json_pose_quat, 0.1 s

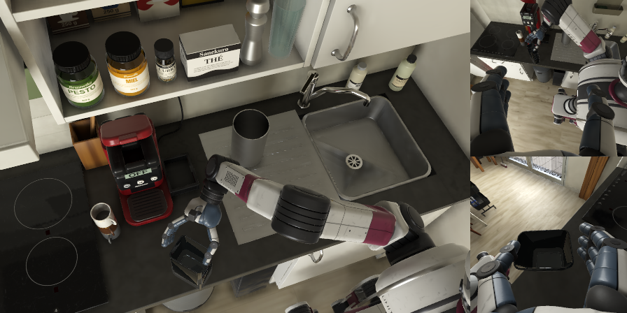R 547 -394 206, 58 55 -60, 69 -73 0, 99, tips 0 -59 145, 23 57 147, 0 58 147, -23 58 147. L 299 75 608, 15 -75 -64, -99 -14 -7, 126, tips 0 76 145, 23 -74 147, 0 -74 147, -23 -74 147. Camera 609 -45 1322, -21 -45 -87, -94 33 6
{"right": {"position": [0.547, -0.394, 0.206], "rotation": [0.167, -0.830, -0.330, -0.417], "gripper": 0.099, "thumb": [0.000, -0.059, 0.145], "index": [0.023, 0.057, 0.147], "middle": [0.000, 0.058, 0.147], "ring": [-0.023, 0.058, 0.147]}, "left": {"position": [0.299, 0.075, 0.608], "rotation": [0.253, 0.673, -0.607, 0.339], "gripper": 0.126, "thumb": [0.000, 0.076, 0.145], "index": [0.023, -0.074, 0.147], "middle": [0.000, -0.074, 0.147], "ring": [-0.023, -0.074, 0.147]}}

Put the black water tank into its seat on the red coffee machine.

{"right": {"position": [0.545, -0.394, 0.209], "gripper": 0.122, "thumb": [0.000, -0.072, 0.145], "index": [0.023, 0.068, 0.147], "middle": [0.000, 0.070, 0.147], "ring": [-0.023, 0.069, 0.147]}}
